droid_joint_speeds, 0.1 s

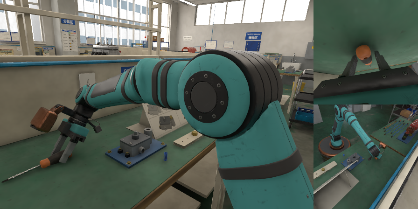R joints 15 26 82 36 81 -109, 883 -91 20, 5 59 -81, -100 9 0, 52. Camera 289 212 390, 53 -80 -28, -83 -56 4

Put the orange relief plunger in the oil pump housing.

[0.00, -0.09, -0.09, 0.01, 0.10, 0.18, 0.53]
